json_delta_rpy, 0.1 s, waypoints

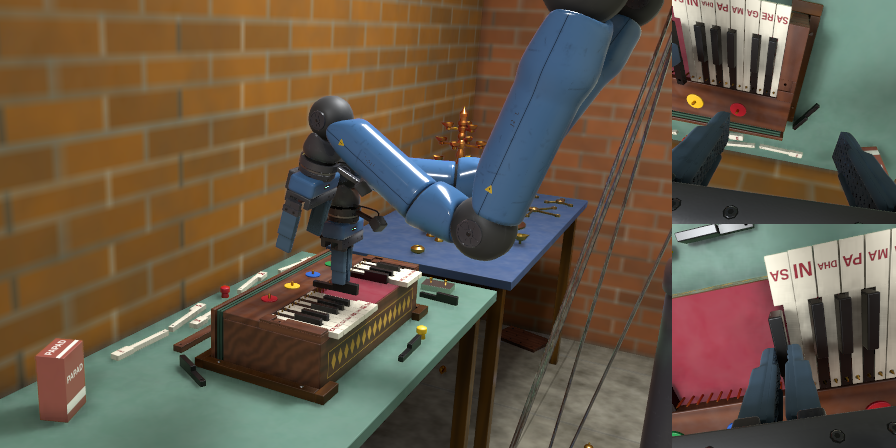R 546 -55 163, 0 1 -100, 0 100 1, 10. L 534 136 301, 27 -5 -96, 1 100 -5, 94. Base. Camera -103 1233 677, 44 -86 -27, -88 -47 4

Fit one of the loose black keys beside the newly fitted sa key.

{"right": {"position": {"x": 0.2, "y": -0.1, "z": -5.2}, "rotation": {"roll": -0.5, "pitch": -0.1, "yaw": 0.4}, "grip": 0.00}, "left": {"position": {"x": 0.0, "y": -0.7, "z": -0.3}}}
